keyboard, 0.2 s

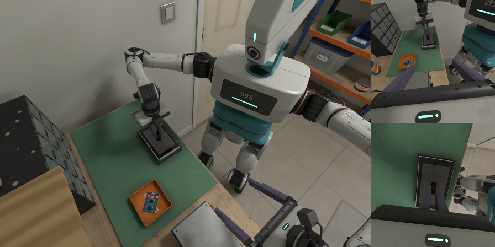R -131 694 458, 0 100 0, 80 0 61, 13. L 148 549 142, -50 58 65, 79 0 61, 128. Base. Camera 1648, 0 80 60, 100 0 0

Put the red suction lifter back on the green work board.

R> a2 s1 i3 l3 x12
